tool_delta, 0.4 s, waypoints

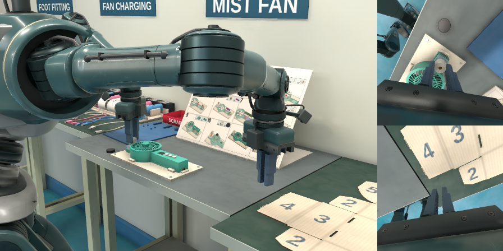R 165 354 827, 0 100 0, 52 0 -86, 10. L -181 395 1258, 0 100 0, 41 0 91, 25. Base. Camera 452, 0 27 96, 100 0 0

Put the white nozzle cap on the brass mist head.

R500500500 L500500500500500518515 B500500500
